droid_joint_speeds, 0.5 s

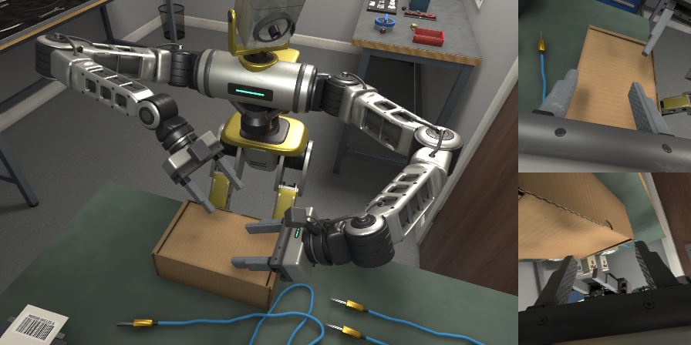R joints 114 39 -103 119 -86 32 21, 419 36 983, 30 73 -61, -91 41 6, 70. L joints 100 44 -97 72 -25 70 -72, 525 116 992, -6 -87 -48, -100 4 6, 61. Torso joints 288. Base. Camera 874 210 1495, -72 -16 -68, -26 96 4

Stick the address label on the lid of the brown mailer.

[0.17, 0.02, -0.14, -0.19, -0.21, 0.33, -0.38, 0.44, 0.41, -0.10, -0.20, 0.06, -0.43, 0.20, 0.34, 0.79, 0.001, 0.000, 0.000, 0.000]
